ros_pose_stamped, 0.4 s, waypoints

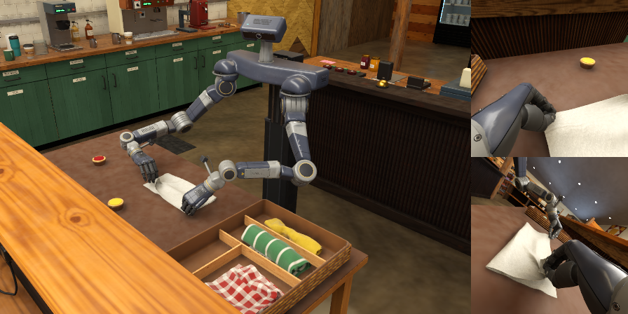R 536 -206 27, 4 50 -87, 6 86 50, 0, tips 15 48 121, 22 55 125, 3 56 125, -13 53 122, -28 54 109. L 575 72 31, 2 -56 -83, -100 -4 0, 0, tips 15 -43 123, 20 -51 126, 4 -51 125, -13 -52 122, -29 -54 110. Base. Camera 1449 1241 964, -63 -64 -44, -71 70 0
right_pose: {position: {x: 0.5357, y: -0.2058, z: 0.0275}, orientation: {x: 0.036, y: 0.965, z: 0.259, w: 0.011}}
right_gripper: {position: 0.0000}
right_thumb: {thumb_x: 0.0149, thumb_y: 0.0478, thumb_z: 0.1208}
right_index: {index_x: 0.0218, index_y: 0.0546, index_z: 0.1250}
right_middle: {middle_x: 0.0034, middle_y: 0.0557, middle_z: 0.1254}
right_ring: {ring_x: -0.0127, ring_y: 0.0526, ring_z: 0.1220}
right_little: {little_x: -0.0277, little_y: 0.0536, little_z: 0.1092}
left_pose: {position: {x: 0.5751, y: 0.0723, z: 0.0311}, orientation: {x: 0.691, y: -0.660, z: 0.211, w: 0.204}}
left_gripper: {position: 0.0000}
left_thumb: {thumb_x: 0.0146, thumb_y: -0.0426, thumb_z: 0.1229}
left_index: {index_x: 0.0201, index_y: -0.0509, index_z: 0.1257}
left_middle: {middle_x: 0.0039, middle_y: -0.0507, middle_z: 0.1252}
left_ring: {ring_x: -0.0128, ring_y: -0.0524, ring_z: 0.1220}
left_little: {little_x: -0.0290, little_y: -0.0542, little_z: 0.1097}
base: {forward: 0.0000, left: 0.0000, turn_left: 0.000}

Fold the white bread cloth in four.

right_pose: {position: {x: 0.5383, y: -0.2114, z: 0.0315}, orientation: {x: 0.036, y: 0.965, z: 0.259, w: 0.012}}
right_gripper: {position: 0.0220}
right_thumb: {thumb_x: 0.0150, thumb_y: 0.0281, thumb_z: 0.1241}
right_index: {index_x: 0.0218, index_y: 0.0646, index_z: 0.1251}
right_middle: {middle_x: 0.0044, middle_y: 0.0654, middle_z: 0.1249}
right_ring: {ring_x: -0.0125, ring_y: 0.0647, ring_z: 0.1213}
right_little: {little_x: -0.0278, little_y: 0.0671, little_z: 0.1093}
left_pose: {position: {x: 0.5776, y: 0.0751, z: 0.0336}, orientation: {x: 0.691, y: -0.660, z: 0.211, w: 0.204}}
left_gripper: {position: 0.0267}
left_thumb: {thumb_x: 0.0146, thumb_y: -0.0254, thumb_z: 0.1245}
left_index: {index_x: 0.0207, index_y: -0.0671, index_z: 0.1252}
left_middle: {middle_x: 0.0040, middle_y: -0.0673, middle_z: 0.1251}
left_ring: {ring_x: -0.0126, ring_y: -0.0672, ring_z: 0.1214}
left_little: {little_x: -0.0273, little_y: -0.0695, little_z: 0.1089}
base: {forward: 0.0000, left: -0.0003, turn_left: 0.000}
